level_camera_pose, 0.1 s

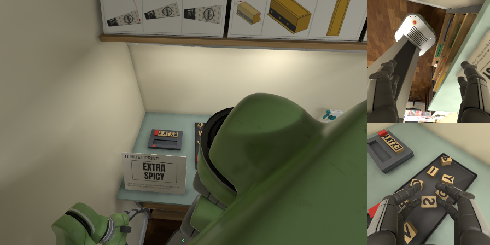R 162 742 521, -48 72 50, 72 0 69, 28, tips 18 -23 147, 18 22 147, -18 24 147, -18 -24 147. L -169 661 60, 30 95 2, -7 0 100, 126, tips 18 74 147, 18 -74 147, -18 -74 147, -18 74 147. Base. Head -50 49. Camera 1629, 0 75 66, 100 0 0
R540685380452572550572500569028t500500500i500500500m500500500r500500500 L458665265530595502493500600126t500500500i500500500m500500500r500500500 B500500500 E500500

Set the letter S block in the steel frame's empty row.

R534680380448571547566499575028m500496499r500504499
